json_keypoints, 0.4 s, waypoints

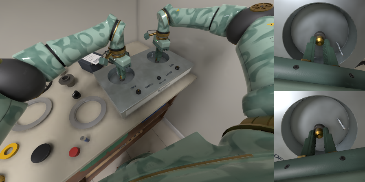R 608 -349 64, -1 1 -100, 100 -7 -1, 18. L 539 -91 68, -1 0 -100, 92 38 0, 18. Base. Camera 178 -28 405, 55 -23 -80, -38 -93 0
{"right": {"points": [610.0, -350.5, 183.6, 589.4, -348.0, 63.9, 627.3, -350.8, 63.3]}, "left": {"points": [540.2, -91.1, 187.7, 556.8, -83.4, 67.6, 522.0, -97.9, 67.8]}, "base": [0.0, 0.0, 0.000]}

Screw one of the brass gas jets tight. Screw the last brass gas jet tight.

{"right": {"points": [610.1, -350.8, 183.8, 597.1, -341.4, 64.0, 620.7, -357.8, 63.6]}, "left": {"points": [539.4, -90.9, 187.1, 552.2, -94.6, 67.0, 525.7, -85.5, 67.1]}}
